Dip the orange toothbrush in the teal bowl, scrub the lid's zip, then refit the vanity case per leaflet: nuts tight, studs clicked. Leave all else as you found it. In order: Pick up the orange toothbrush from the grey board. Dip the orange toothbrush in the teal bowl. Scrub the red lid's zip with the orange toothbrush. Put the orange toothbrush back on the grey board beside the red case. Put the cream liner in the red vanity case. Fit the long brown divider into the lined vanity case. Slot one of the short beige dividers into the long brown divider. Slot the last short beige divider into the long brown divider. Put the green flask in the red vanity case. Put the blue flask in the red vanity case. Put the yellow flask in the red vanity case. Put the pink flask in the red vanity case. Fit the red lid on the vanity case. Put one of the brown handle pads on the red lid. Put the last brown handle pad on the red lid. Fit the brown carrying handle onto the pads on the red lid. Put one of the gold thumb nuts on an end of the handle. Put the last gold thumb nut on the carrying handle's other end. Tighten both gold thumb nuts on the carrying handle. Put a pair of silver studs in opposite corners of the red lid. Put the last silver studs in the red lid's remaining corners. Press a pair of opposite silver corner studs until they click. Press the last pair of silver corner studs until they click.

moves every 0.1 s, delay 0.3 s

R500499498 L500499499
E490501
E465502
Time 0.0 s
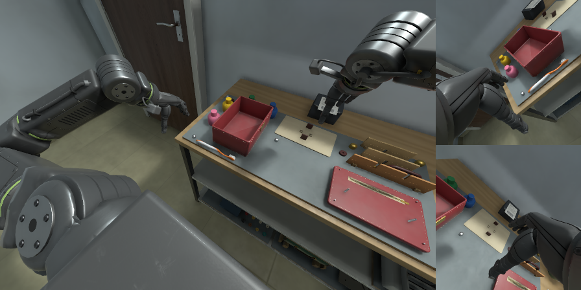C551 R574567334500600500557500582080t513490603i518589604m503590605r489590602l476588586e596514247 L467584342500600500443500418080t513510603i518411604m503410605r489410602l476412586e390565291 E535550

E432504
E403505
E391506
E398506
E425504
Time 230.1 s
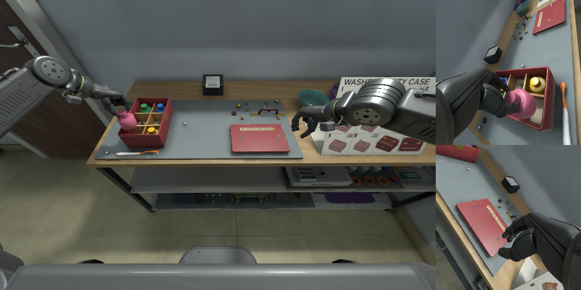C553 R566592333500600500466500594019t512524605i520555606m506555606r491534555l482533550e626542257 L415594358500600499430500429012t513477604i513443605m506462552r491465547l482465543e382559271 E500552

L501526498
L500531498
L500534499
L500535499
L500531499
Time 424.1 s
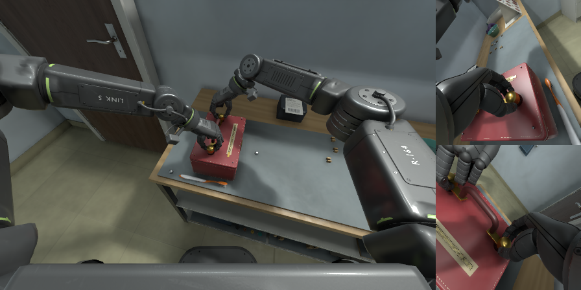C553 R504602363500600500400500500017t514525604i520555605m505554604r492534554l482533549e573554307 L495603324500600500401500486015t510474604i520445605m505447604r492466554l482467549e410529295 E500552

R500499499500559500500t503531485i496487495m499487494r500500498l500500498 L501499498500559500500t508477491i497511496m499509496r500500498
R500499498501560501500t502525490i497490497m499490496r500500498l500500498e505448493 L500499498499562499500t507483495i498508498m499506498r500500498l500500498
R500499499501546502500t502519493i498492497m500492497r500500498l500500498 L500499498499548499500t507488497i499505499m500503499r500500498l500500498
R500499499501527502500t501516495i499493498m501494498r500500498 L501499498499529499500t505491498i499504499m500502499r500500498
Rt501514496i498494499m500495499r500501498 Lt504493498i499503499m500501500r500499498
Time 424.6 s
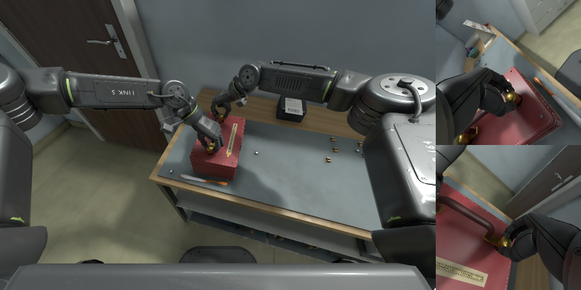C553 R504603363502600500412502548016t513525604i520554605m504554604r492534551l482533546e579547306 L495603325499600501406499534014t509473604i520445605m505447604r492466551l483466546e411538299 E500552

Rl500501499 Lt503494498i500503499m500499500l500499499
Rt501516495i498493498m500494498 Lt502493498i500504499r500498500l500499500
Rr500501499 Lt502488497i500506499m500502499
Rt501510497i499495498m500496498 Lt501491498i499504499r500499500
Rt500502500i500499500m500499500r500499500 L500499498t501498500i500501500m500501500r500501500
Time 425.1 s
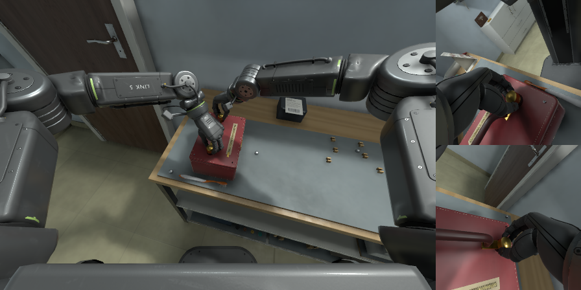C553 R504602363499600500432499573017t512524604i520554605m505554605r492534548l482534544e578535304 L495603325500600500422500563017t512475604i520444605m505446605r492466548l482466544e417544303 E500552

R500499499500495500500t500499500i500501500m500501500r500499501 L500498498500495500500t500501500i500499500m500499500
R500499499500477499500t500499500i500502500m500502500 L500499498500478500500t501502500i500498500m500498500
R500499499500459499500t500499500i500502500m500502500e503543506 L499499498500459500500t501502500i500497500m500497500
R501499499500444500500t500498500i500503500m500503500 L499499499500444500500t501502500i500497500m500497500
R501499499500437501500t500501500i500499500m500499500r500500505l500499505 L500499499501437500500t501498500i500502500m501500501r500501505l500501505
